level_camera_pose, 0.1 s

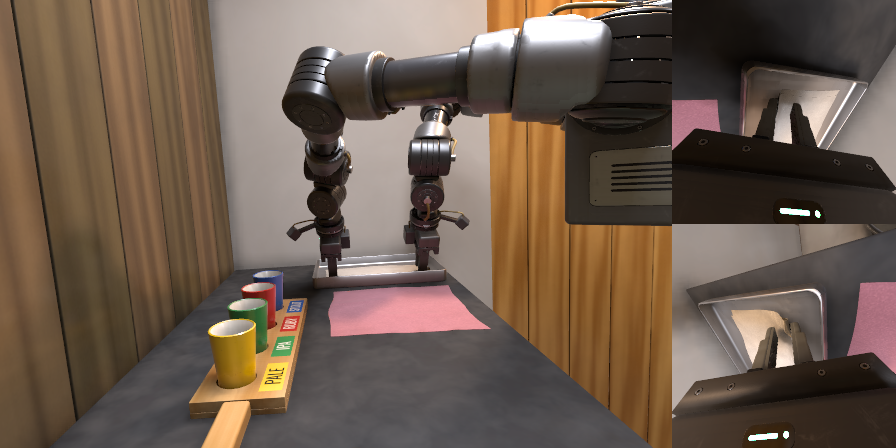R 195 233 961, -1 90 43, 1 43 -90, 20. L -23 234 963, 0 90 43, 0 -43 90, 20. Base. Camera 266, -1 12 99, 100 7 0
R549558490499590543501543410020 L494559491500590543500457590020 B500500500

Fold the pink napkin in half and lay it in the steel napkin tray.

R549550487499590543501543410020 L494550487500590543500457590020
